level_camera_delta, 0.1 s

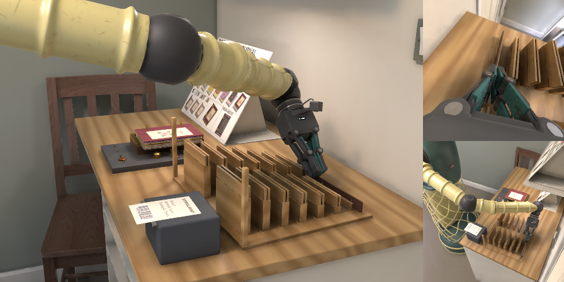R 236 412 1039, 29 71 -64, -91 0 -41, 2. Base. Camera 463, 0 31 95, 100 0 0

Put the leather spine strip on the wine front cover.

R500492501500500500498 B500500500
